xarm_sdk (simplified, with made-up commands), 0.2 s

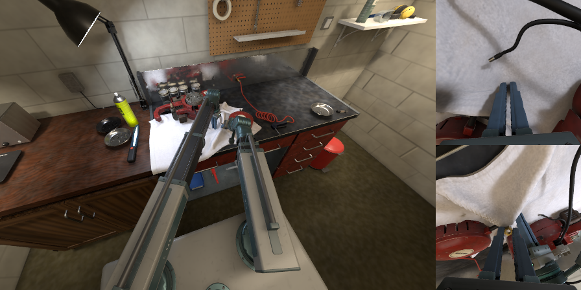R 638 -271 85, 71 6 -70, 30 88 38, 14. L 728 -236 15, 0 0 -100, 82 57 0, 6. Camera 33 -25 710, 60 -20 -77, -32 -95 0
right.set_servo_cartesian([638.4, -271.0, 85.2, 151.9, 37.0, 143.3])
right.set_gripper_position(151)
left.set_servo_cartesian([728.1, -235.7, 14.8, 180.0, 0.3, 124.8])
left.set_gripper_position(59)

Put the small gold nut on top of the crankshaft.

right.set_servo_cartesian([633.3, -272.9, 87.8, 151.4, 37.4, 143.0])
right.set_gripper_position(83)
left.set_servo_cartesian([728.2, -236.0, 14.3, 179.9, 0.2, 124.8])
left.set_gripper_position(82)
